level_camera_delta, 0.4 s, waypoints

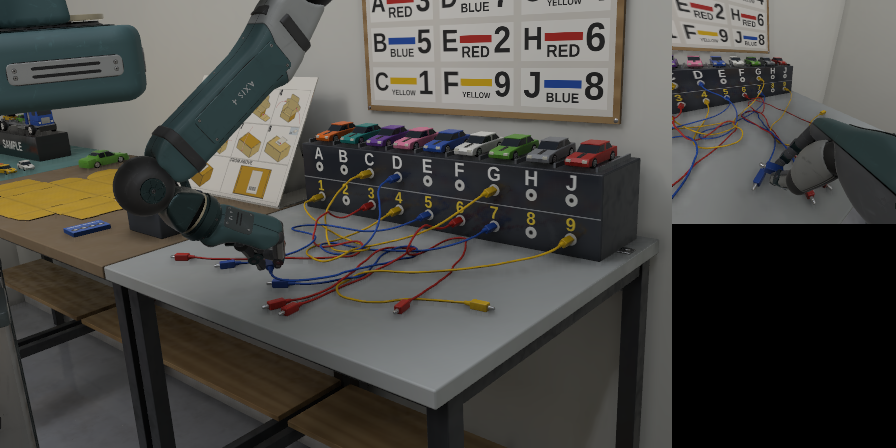R -125 351 1018, 8 79 61, 99 0 -13, 0, tips 14 37 125, 17 58 127, 7 45 63. Base. Camera 407, -2 28 96, 100 7 0

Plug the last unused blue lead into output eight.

R548497510500512512500t502515495i502483494m500500500 B500500499
